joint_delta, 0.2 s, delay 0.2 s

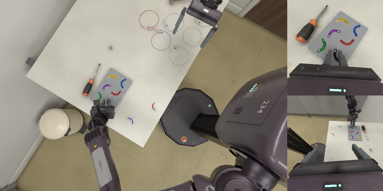R joints 62 69 -59 120 -66 30 -140, 390 -115 320, -12 73 -67, 97 23 9, 110. L joints 69 60 -112 79 -18 14 -118, 536 301 35, 35 -44 -82, -78 -62 0, 20. Torso joints 832. Camera 353 214 940, 6 -7 -100, -78 -62 0

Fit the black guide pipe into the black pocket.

R499500500500500499500500 L593613486611427499482540
